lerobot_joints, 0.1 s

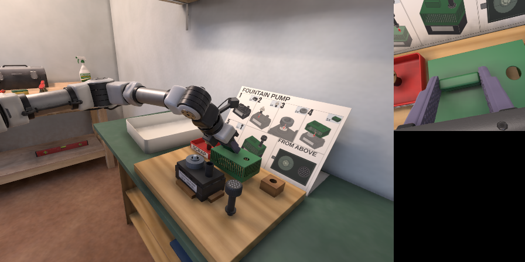R joints -21 93 86 94 129 83 -77, 880 -227 979, 68 4 -73, 5 -100 -1, 49. Torso joints 618. Base. Camera 464 -595 1259, 56 73 -39, 81 -59 4
{"j1.pos": -21.2, "j2.pos": 92.7, "j3.pos": 86.2, "j4.pos": 93.9, "j5.pos": 129.2, "j6.pos": 83.4, "j7.pos": -76.6, "grip.pos": 45, "t1.pos": 617.8, "forward.pos": 0.0, "left.pos": 0.0, "turn_left.pos": 0.0}

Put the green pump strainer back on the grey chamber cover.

{"j1.pos": -21.5, "j2.pos": 96.7, "j3.pos": 81.8, "j4.pos": 94.0, "j5.pos": 124.8, "j6.pos": 86.4, "j7.pos": -74.3, "grip.pos": 36, "t1.pos": 617.8, "forward.pos": -0.2, "left.pos": 0.1, "turn_left.pos": 0.0}
